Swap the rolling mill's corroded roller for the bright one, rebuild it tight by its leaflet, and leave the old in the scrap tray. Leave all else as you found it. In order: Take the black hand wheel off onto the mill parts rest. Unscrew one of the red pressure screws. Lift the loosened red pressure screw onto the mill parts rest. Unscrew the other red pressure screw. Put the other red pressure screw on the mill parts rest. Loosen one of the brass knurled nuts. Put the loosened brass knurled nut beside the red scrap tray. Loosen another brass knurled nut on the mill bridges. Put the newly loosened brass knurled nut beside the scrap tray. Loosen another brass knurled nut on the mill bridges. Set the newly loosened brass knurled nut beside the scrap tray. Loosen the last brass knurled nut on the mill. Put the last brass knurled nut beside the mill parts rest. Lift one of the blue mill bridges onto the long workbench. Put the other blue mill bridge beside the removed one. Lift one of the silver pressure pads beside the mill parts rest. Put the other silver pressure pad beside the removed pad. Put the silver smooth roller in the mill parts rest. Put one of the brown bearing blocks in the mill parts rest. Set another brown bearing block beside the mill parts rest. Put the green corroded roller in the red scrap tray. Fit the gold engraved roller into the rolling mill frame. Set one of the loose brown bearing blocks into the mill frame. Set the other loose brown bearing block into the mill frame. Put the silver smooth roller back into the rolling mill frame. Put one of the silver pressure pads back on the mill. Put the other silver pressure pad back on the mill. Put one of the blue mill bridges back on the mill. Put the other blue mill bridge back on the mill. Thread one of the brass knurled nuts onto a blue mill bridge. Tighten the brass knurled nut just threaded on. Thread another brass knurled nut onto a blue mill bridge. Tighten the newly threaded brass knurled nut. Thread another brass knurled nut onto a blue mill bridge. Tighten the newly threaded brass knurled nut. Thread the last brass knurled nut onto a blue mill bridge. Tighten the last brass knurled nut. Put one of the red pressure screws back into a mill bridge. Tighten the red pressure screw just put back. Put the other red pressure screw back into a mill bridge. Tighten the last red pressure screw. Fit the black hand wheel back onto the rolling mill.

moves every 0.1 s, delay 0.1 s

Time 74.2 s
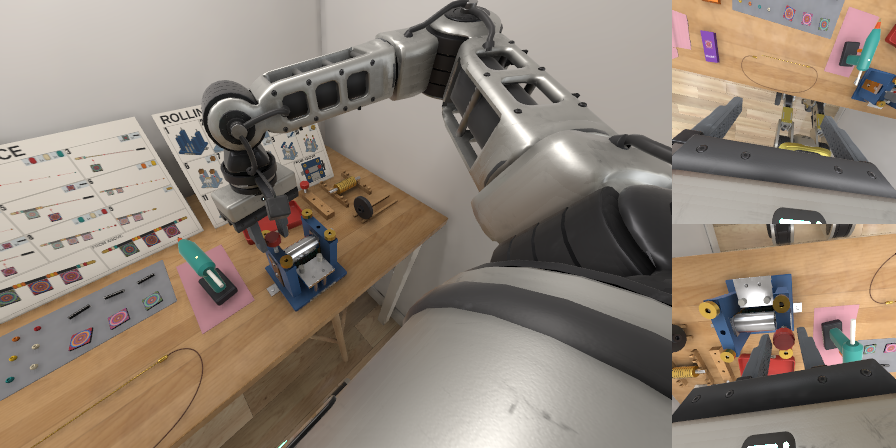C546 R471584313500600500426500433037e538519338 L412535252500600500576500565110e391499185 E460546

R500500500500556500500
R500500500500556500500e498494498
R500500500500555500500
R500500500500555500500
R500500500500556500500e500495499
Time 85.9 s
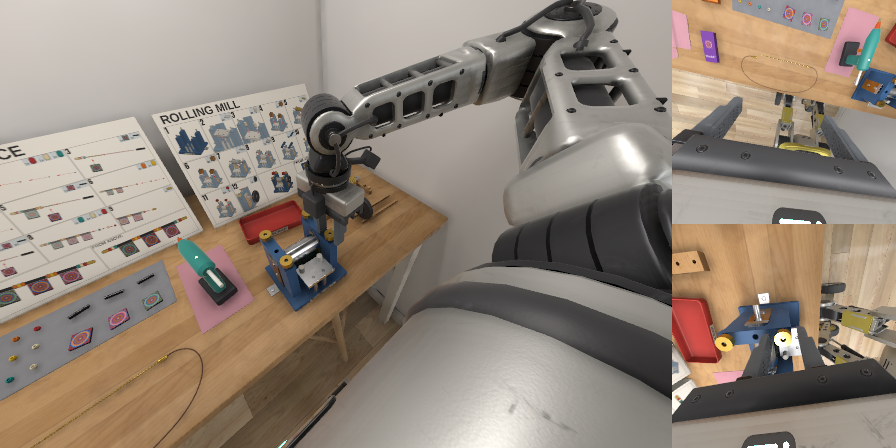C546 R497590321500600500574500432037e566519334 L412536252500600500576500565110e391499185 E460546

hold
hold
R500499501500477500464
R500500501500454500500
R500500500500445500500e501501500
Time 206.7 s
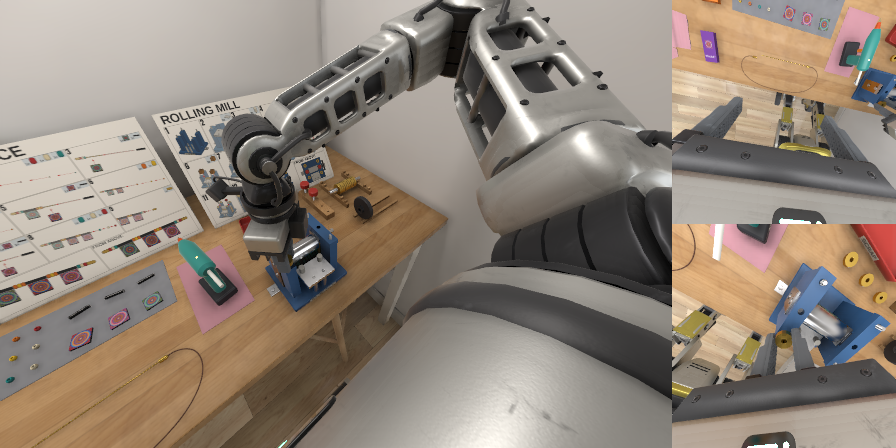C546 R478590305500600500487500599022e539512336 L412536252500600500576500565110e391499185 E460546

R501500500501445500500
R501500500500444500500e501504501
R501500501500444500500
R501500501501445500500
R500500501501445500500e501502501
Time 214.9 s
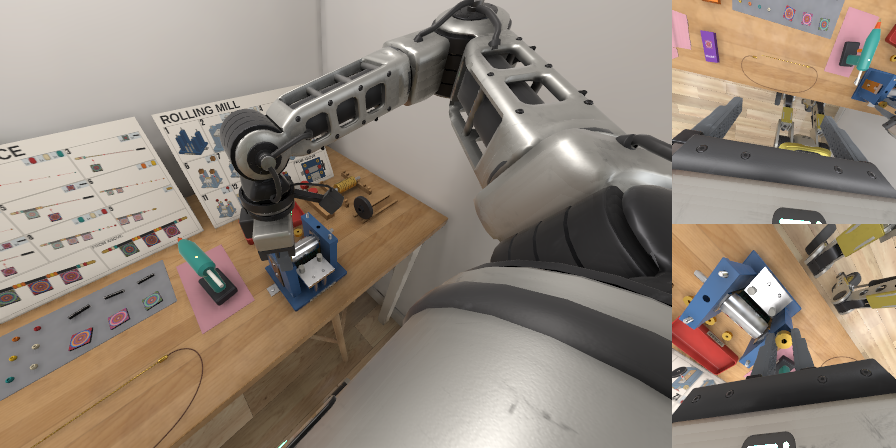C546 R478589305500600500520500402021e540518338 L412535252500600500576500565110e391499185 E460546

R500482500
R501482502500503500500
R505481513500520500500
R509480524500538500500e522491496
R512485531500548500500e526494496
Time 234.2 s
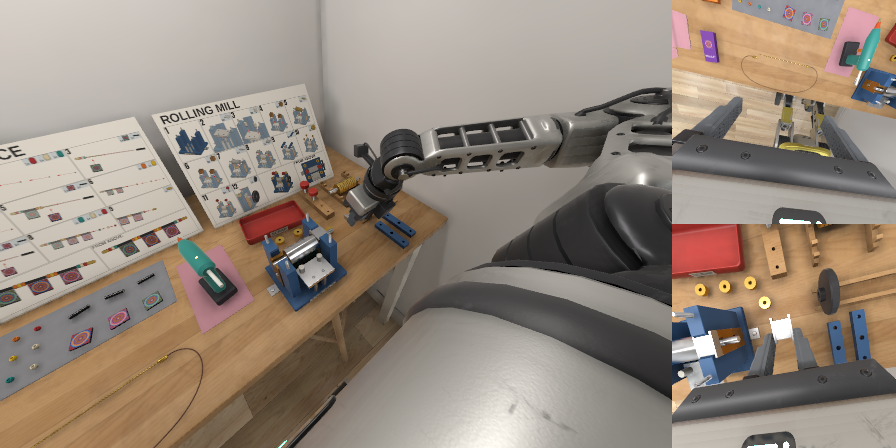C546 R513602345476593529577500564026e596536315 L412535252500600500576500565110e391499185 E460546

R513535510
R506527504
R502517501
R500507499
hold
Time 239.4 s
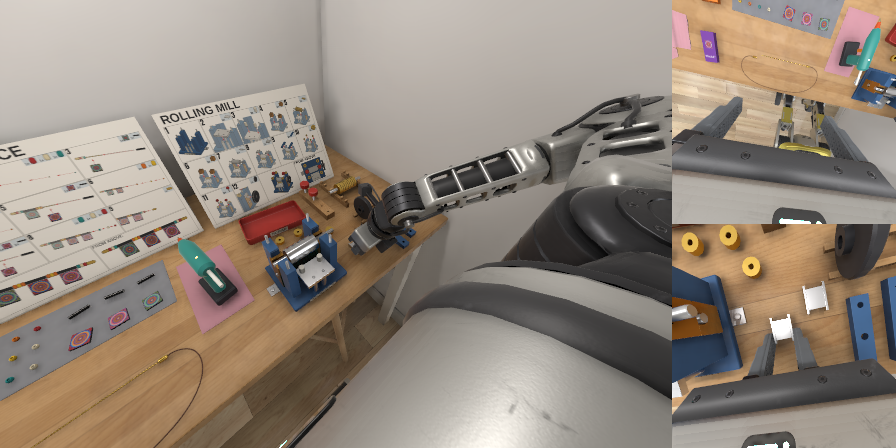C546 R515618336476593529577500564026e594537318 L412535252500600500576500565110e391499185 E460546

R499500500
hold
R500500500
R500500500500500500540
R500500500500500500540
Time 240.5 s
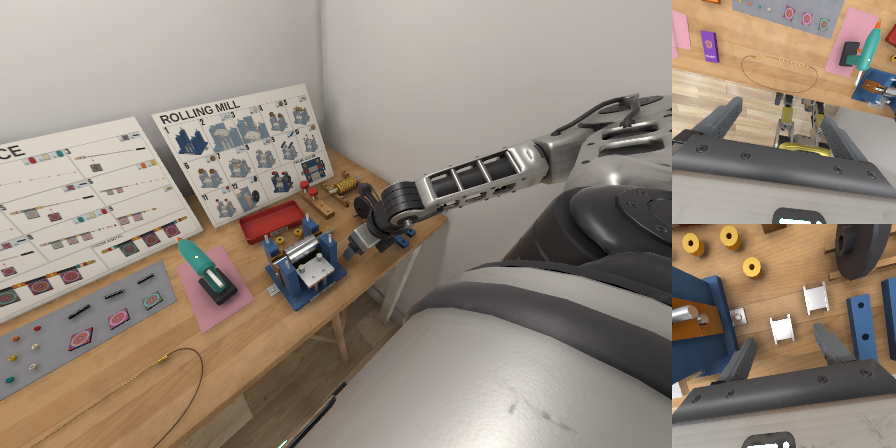C546 R515618336476593529577500564080e594537318 L412535252500600500576500565110e391499185 E460546

R500485500499500499500
R499470499498500498500
R497460498497500497500
R495455497496500497500
R491455496495500496500
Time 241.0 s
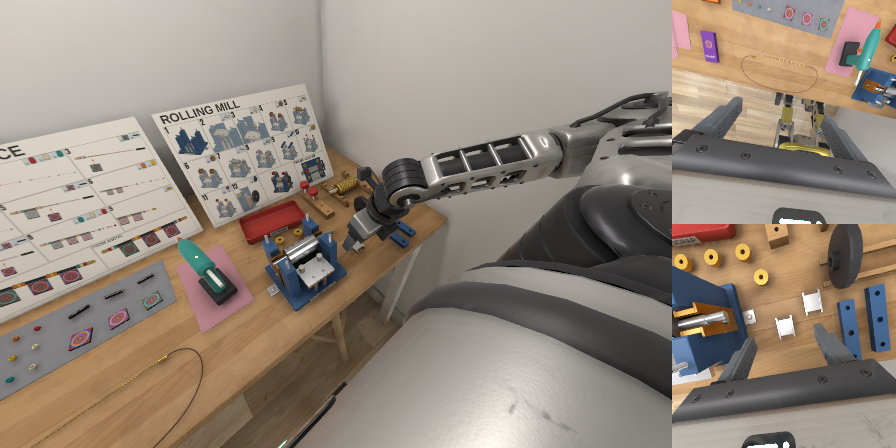C546 R514606336478594527577500564080e596536316 L412535252500600500576500565110e391499185 E460546

R486456493495500496500
R479459491494500495500
R473465489494500494500e463477529
R466474486493500494500e453475531
R461484484493500494500e447475528
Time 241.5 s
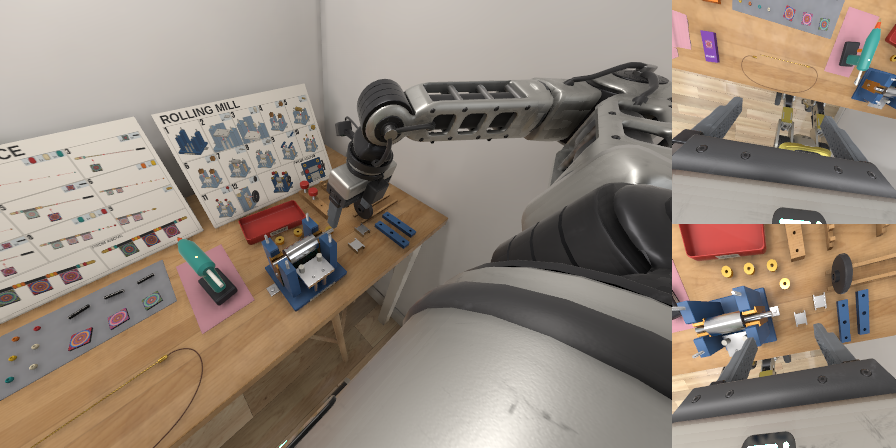C546 R503581331487598516577499564080e579527329 L412535252500600500576500565110e391499185 E460546

R459500482492500494500
R459512484492500494500
R466522486493500495500
R477529490495500496500
R488529494497500498500
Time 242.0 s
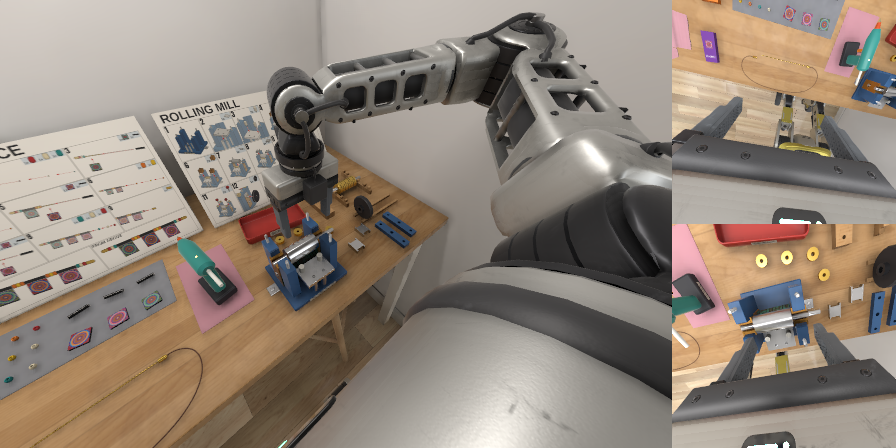C546 R484584323498600503577500564080e556522337 L412535252500600500576500565110e391499185 E460546

R495522498
R499516500
R500515500500500500500
R500512500
hold
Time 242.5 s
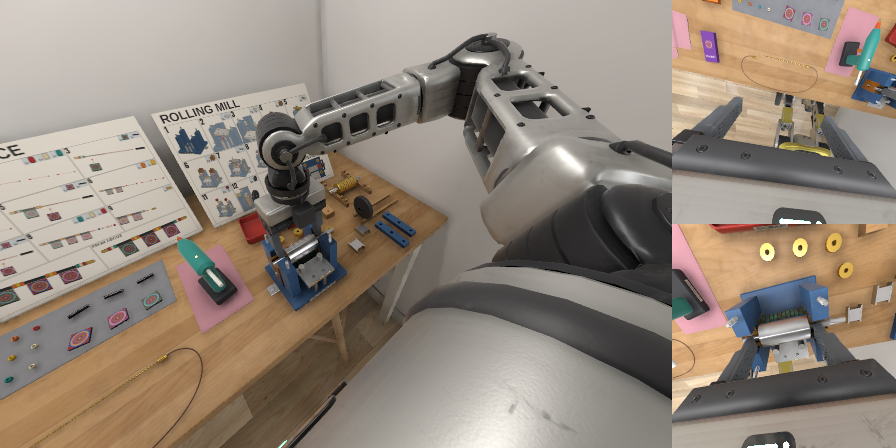C546 R481596321500600500577500564080e549527339 L412535252500600500576500565110e391499185 E460546

hold
hold
R500500500500500500460
R500500500500500500460
R500500500500500500460
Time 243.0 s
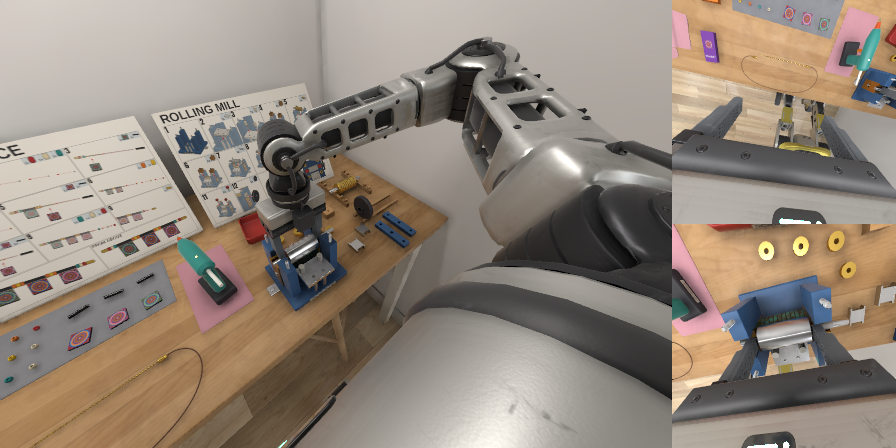C546 R481597321500600500577499564070e549527339 L412535252500600500576500565110e391499185 E460546

R500500500500500500490
R500494500500500500490
R500485500500500500490
R500475500
R500470499
R500472500e503486498
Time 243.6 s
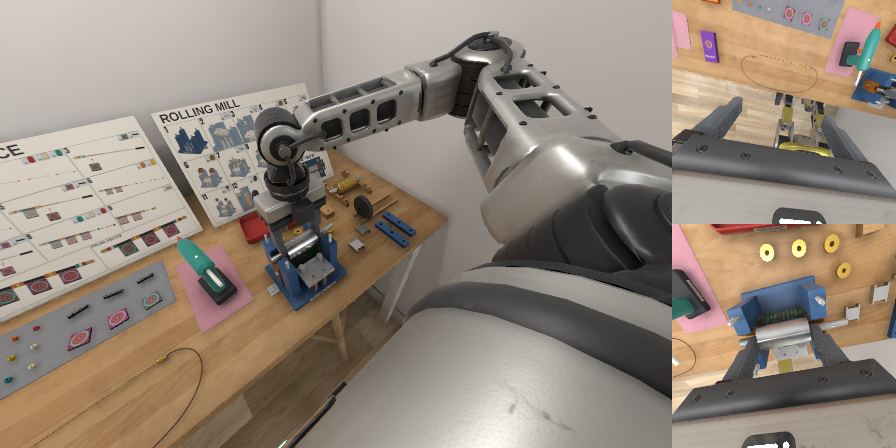C546 R481592321500600500577500564071e550525339 L412535252500600500576500565110e391499185 E460546

R499474500e502487498
R506474507e510491497
R517474518e523495495
R527477529e534500493
R533482535e538502490
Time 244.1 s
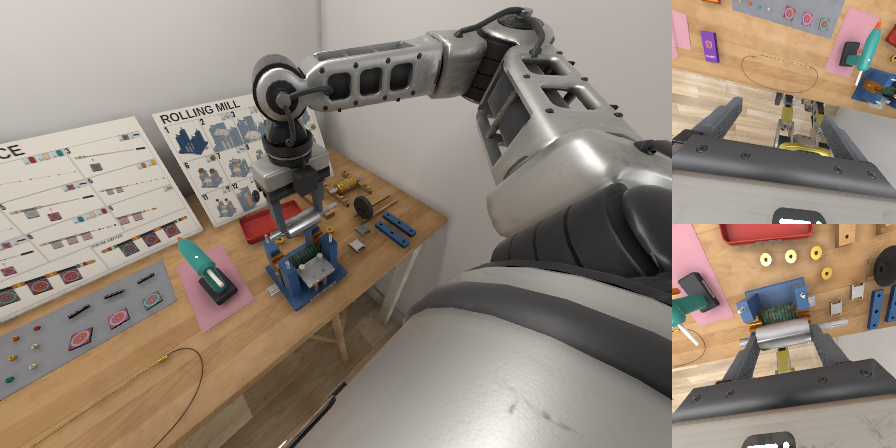C546 R485578325500600500577499564071e556521337 L412535252500600500576500565110e391499185 E460546

R536487538e538504488
R537491539500500500500
R538495539
R537498539
R537502539
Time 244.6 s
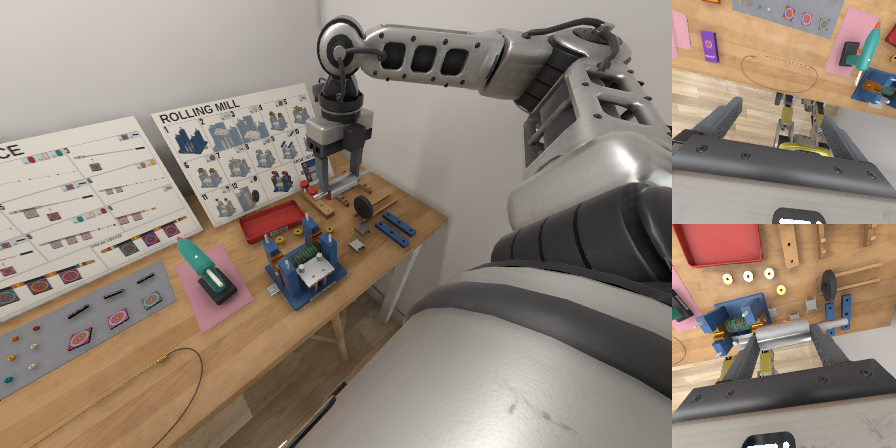C546 R504572345500600500577500564071e574524331 L412535252500600500576500565110e391499185 E460546

R537506540
R536511539
R535516537
R532524534
R529531531
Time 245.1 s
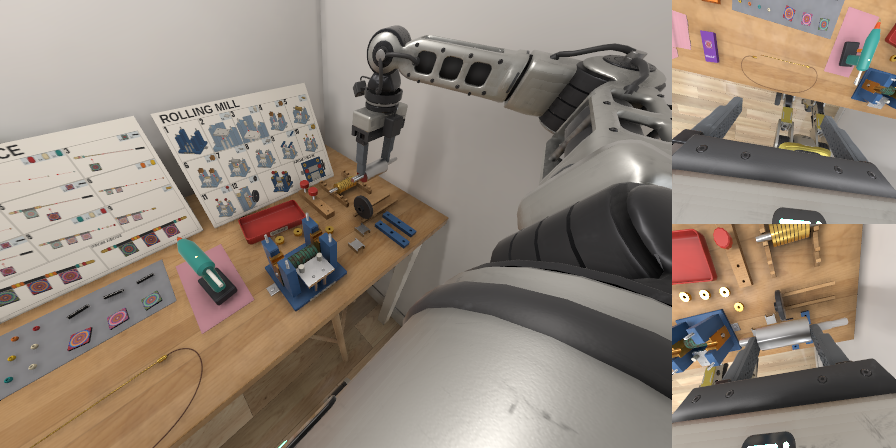C546 R524578366500600500577500564071e583529326 L412535252500600500576500565110e391499185 E460546

R523538525
R518544520e497505502
R512546513e494503504
R505543507
R501535503
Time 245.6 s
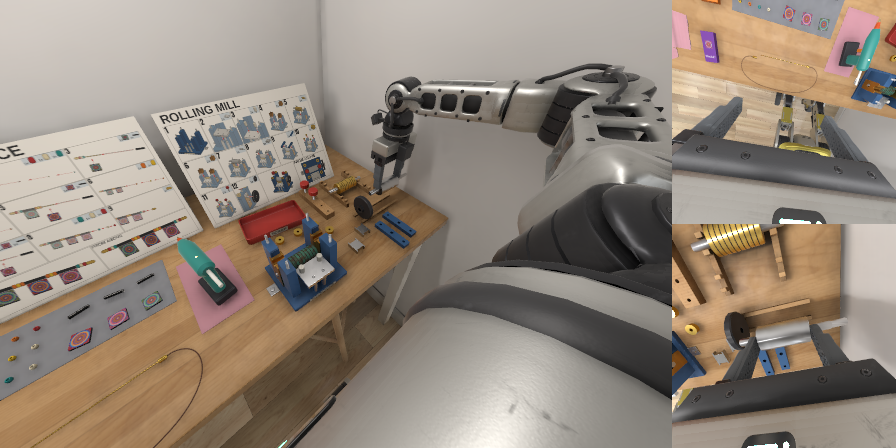C546 R536600379500600500577500564071e584533326 L412535252500600500576500565110e391499185 E460546

R499525500
R498514499
hold
R500499499
R500499499
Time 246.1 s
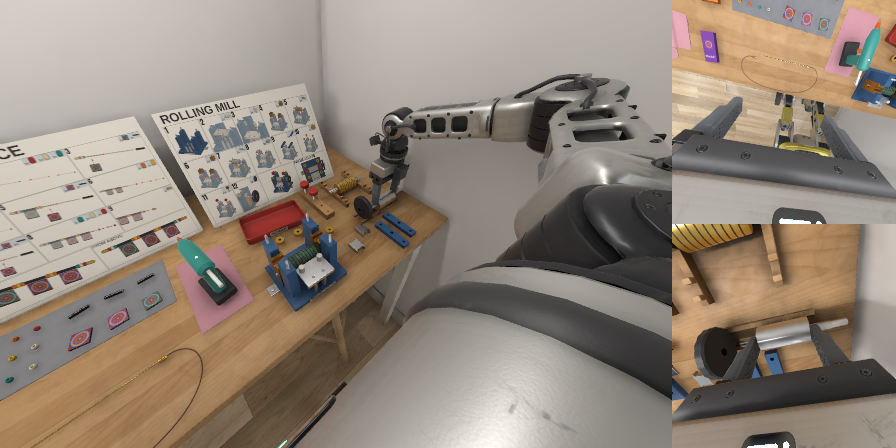C546 R536613380500600500577500564071e581535328 L412535252500600500576500565110e391499185 E460546

hold
R500501499500501500510
R500501499500501500509
R501500500499500500500
hold
R500495500
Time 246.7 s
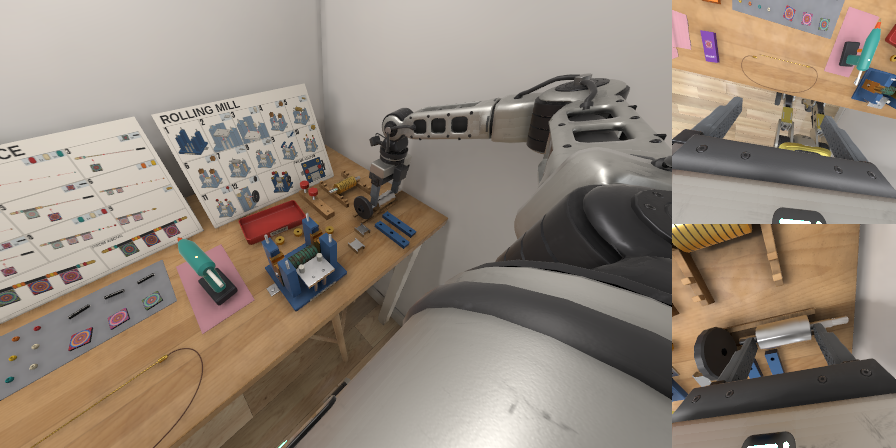C546 R536613380500600500577500564080e581535328 L412535252500600500576500565110e391499185 E460546

R500485499
R497474496
R491466491
R484464483
R476469473
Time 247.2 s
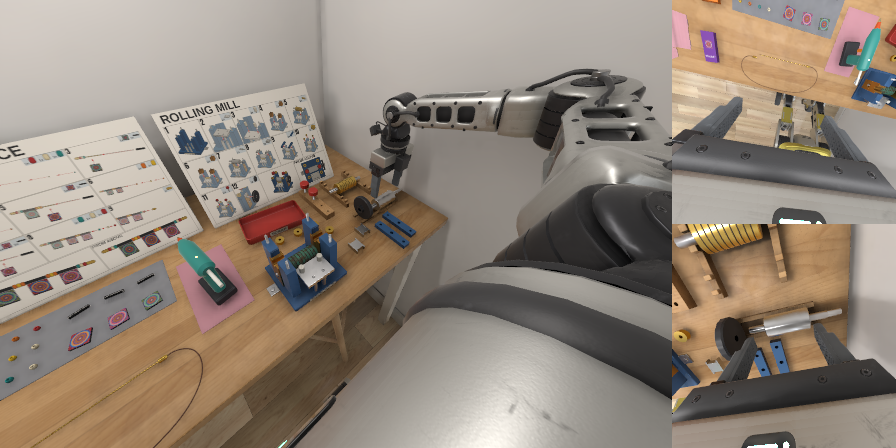C546 R534603378500600500577500564080e583533327 L412535252500600500576500565110e391499185 E460546

R470476466
R467482464
R465487463
R465491461e488491507
R465495460
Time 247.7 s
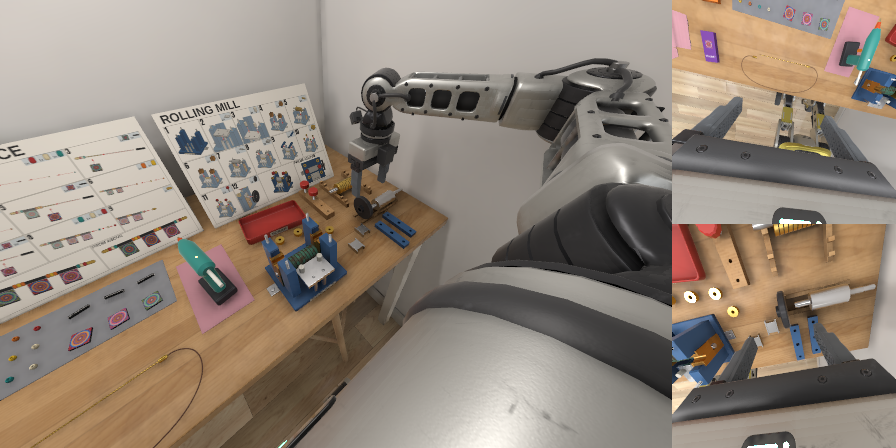C546 R519590360500600500577500564080e583531327 L412535252500600500576500565110e391499185 E460546

R464496461
R465500461
R465502461
R467506463
R471512468
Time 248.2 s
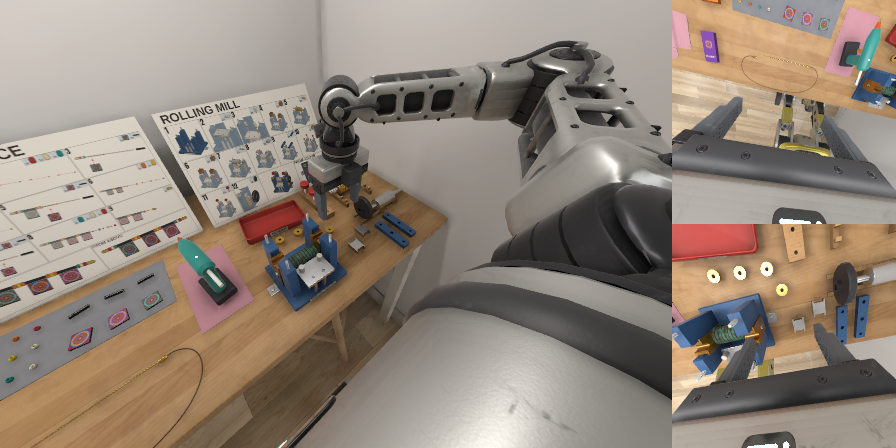C546 R499589339500600500577500564080e571527333 L412535252500600500576500565110e391499185 E460546

R480512478
R491506490
hold
hold
hold
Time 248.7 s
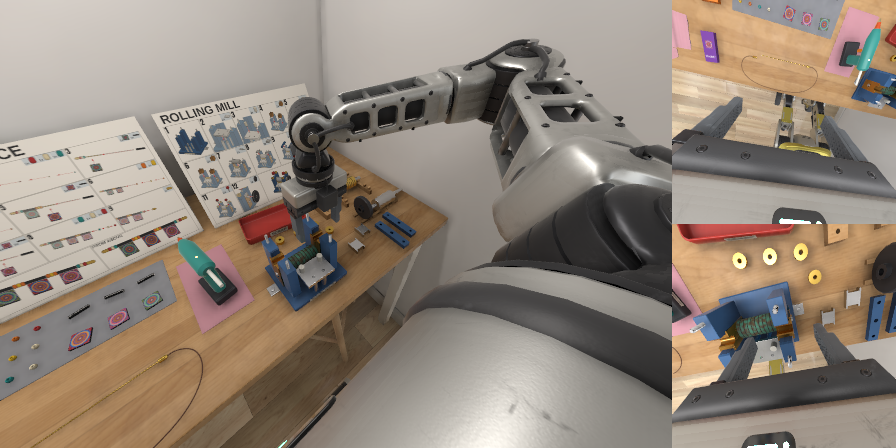C546 R491593329500600500577500564080e562528337 L412535252500600500576500565110e391499185 E460546

R500509500500499500460e499498500
R500518501500499500460e497502501
R500520501500499500468
R500519500
R500512500
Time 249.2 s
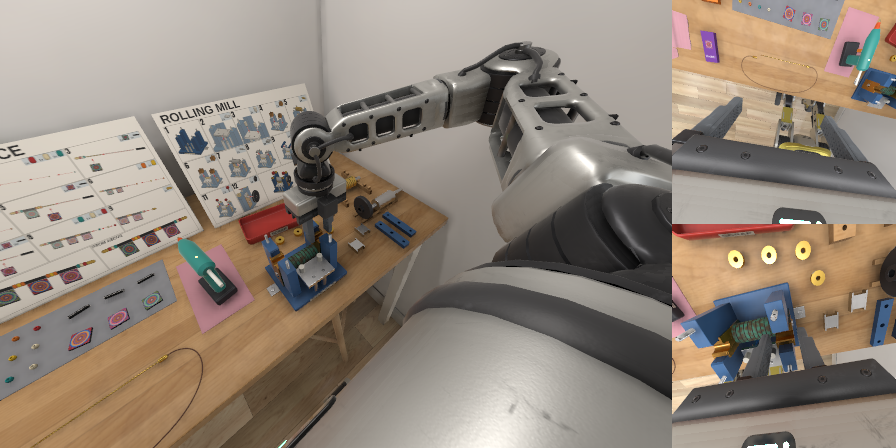C546 R491599329500600500576500565036e561529337 L412535252500600500576500565110e391499185 E460546

hold
hold
R500500500500500500464
hold
hold
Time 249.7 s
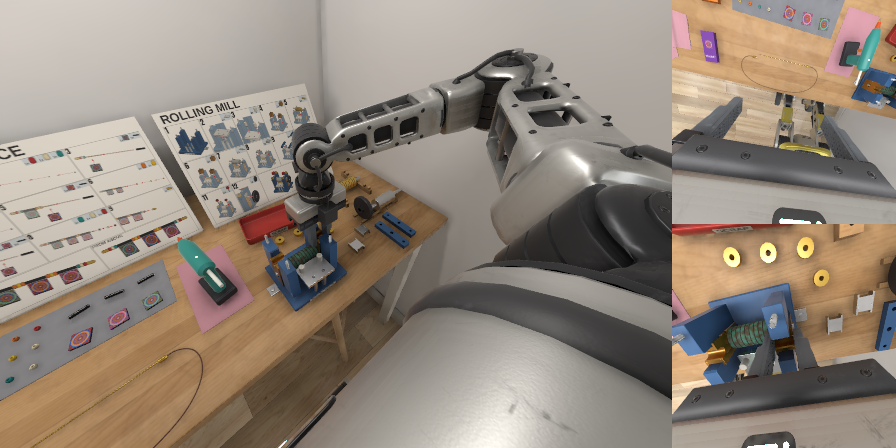C546 R491602329500600500576500565027e560530337 L412535252500600500576500565110e391499185 E460546

hold
R500498500
R500487500
R500474501
R500469500
R500468500
R500468500
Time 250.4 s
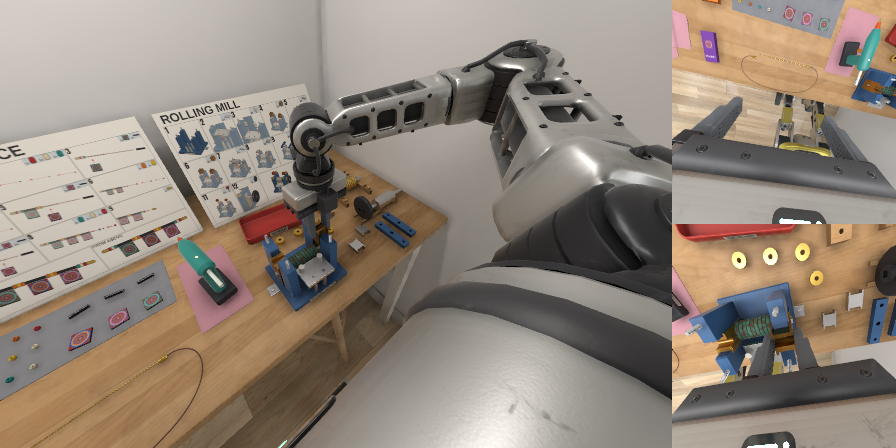C546 R491593329500600500576500565027e562527337 L412535252500600500576500565110e391499185 E460546

R501471502
R505486512
R509502524
R512517530
R512525532e511506497
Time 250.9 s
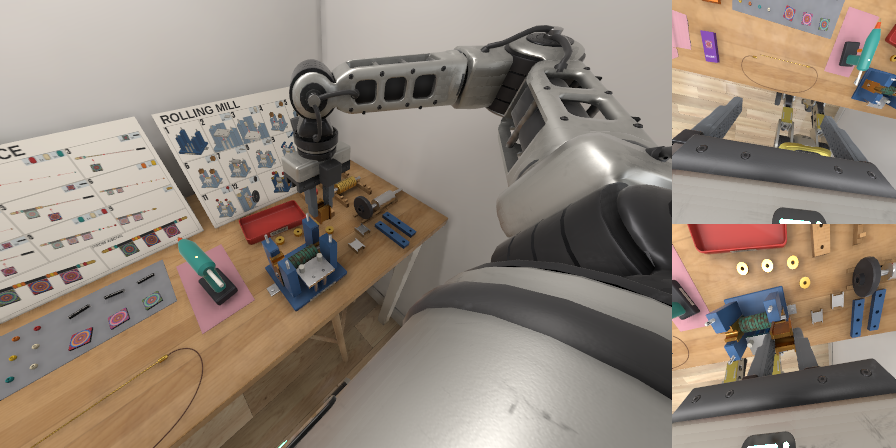C546 R493583334500600500576500565027e565525335 L412535252500600500576500565110e391499185 E460546

R512530532501501500500
R512531531
R512534529
R510534527
R508533522
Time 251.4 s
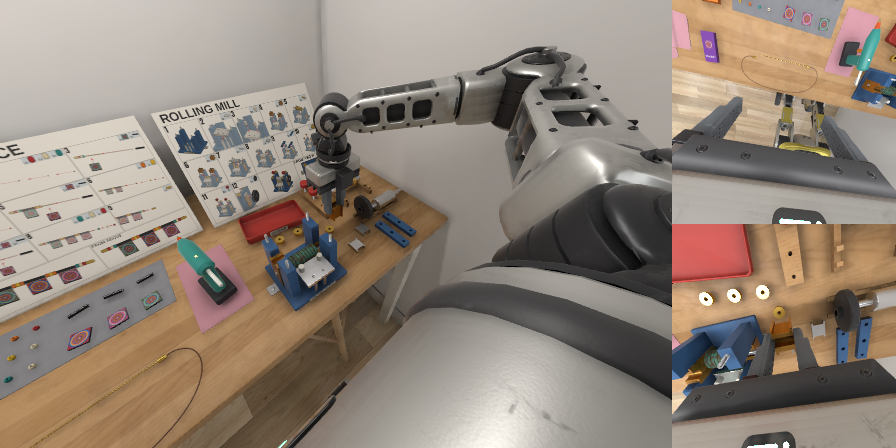C546 R499599351500600500577500564027e568530335 L412535252500600500576500565110e391499185 E460546

R506531516
R503524508
R501515502
R500506500
hold
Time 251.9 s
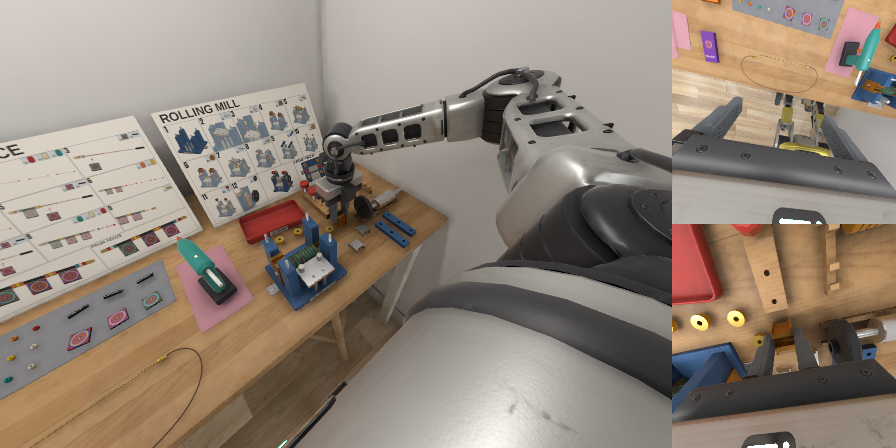C546 R502614359500600500577500564027e566535335 L412535252500600500576500565110e391499185 E460546

hold
R500500499500500500510
R500500499500500500509
hold
hold
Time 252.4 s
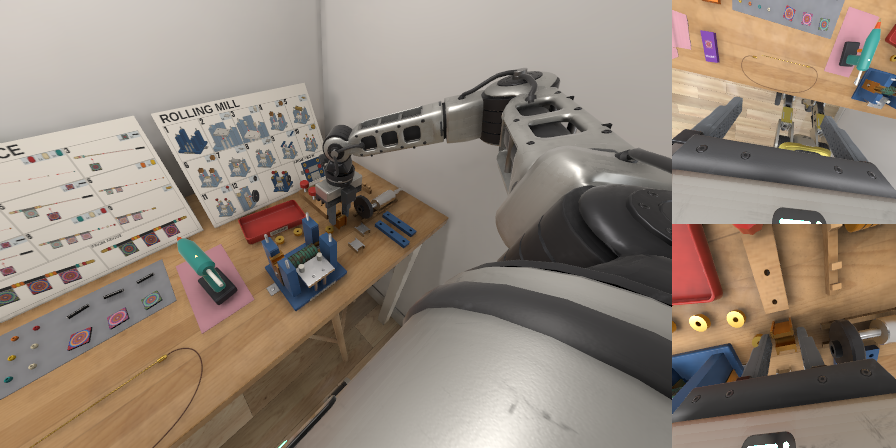C546 R502614358500600500577500564036e566535336 L412535252500600500576500565110e391499185 E460546

R500498500
R500487500
R499474500
R497465496
R493461490e504486498
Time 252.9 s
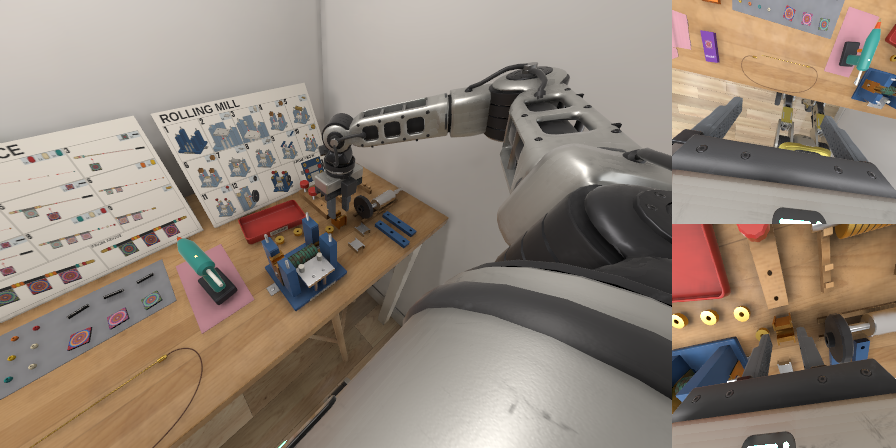C546 R502607358500600500577500564036e567533335 L412535252500600500576500565110e391499185 E460546

R487461481e498485500
R482463473e492487502
R478468467e488486503
R476473464
R474479461
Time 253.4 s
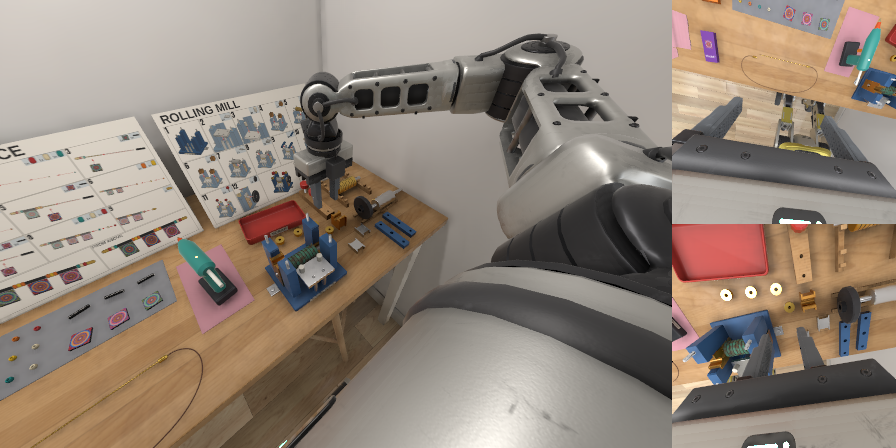C546 R493588345500600501577500564036e565526335 L412535252500600500576500565110e391499185 E460546

R473484460
R472491459
R471497458
R472509460
R476520464e464500502
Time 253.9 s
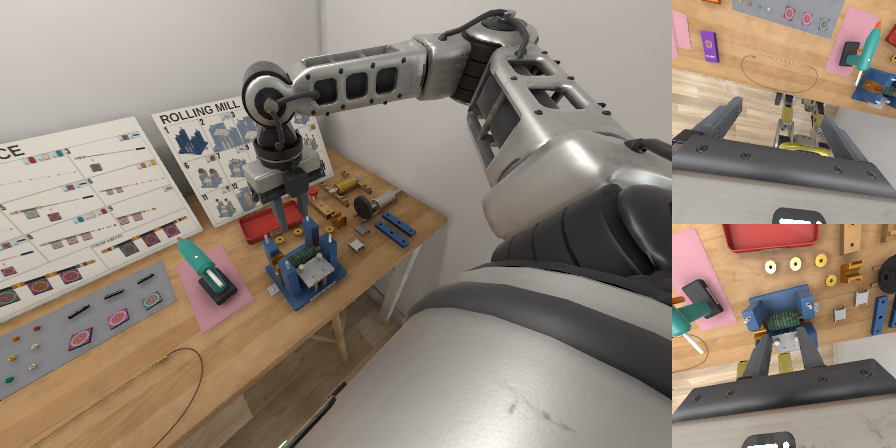C546 R478582323500600501577499564036e550521338 L412535252500600500576500565110e391499185 E460546

R484530475
R491534486
R496529494
R499520499
R500515500
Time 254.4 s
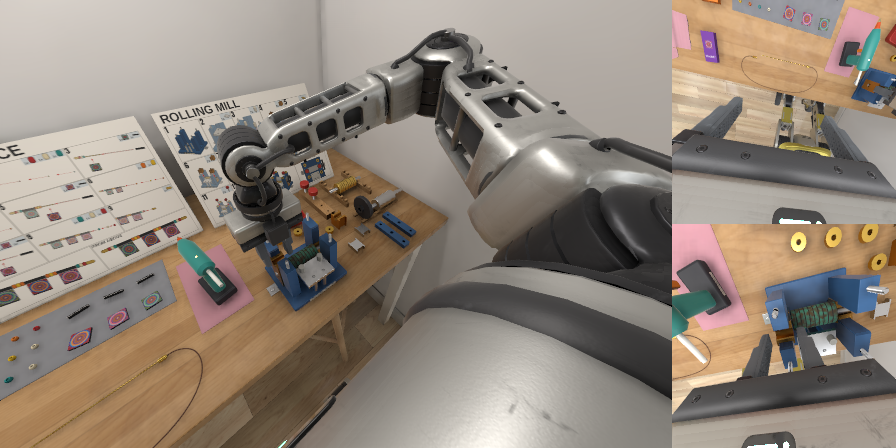C546 R471597313500600500577499564036e536525339 L412535252500600500576500565110e391499185 E460546

R500514500
R500509500
hold
hold
R500500500500500500464
hold
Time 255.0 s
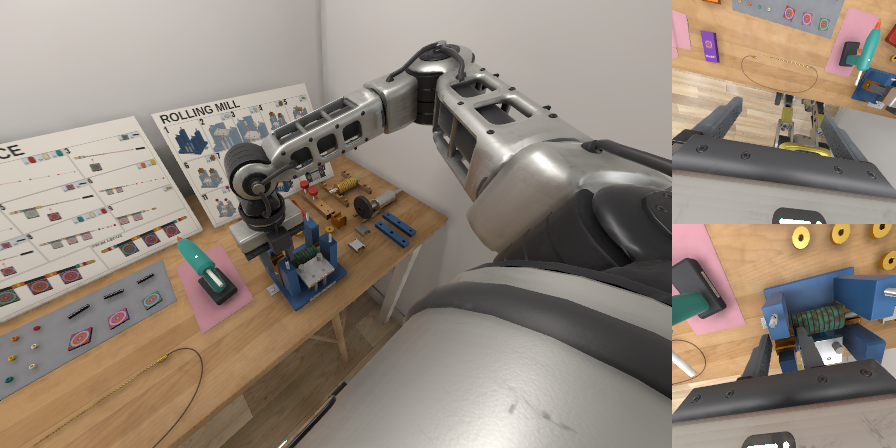C546 R471602313500600500577500564036e536528339 L412535252500600500576500565110e391499185 E460546

hold
hold
R500498500
R500487500
R500474500
R500468500
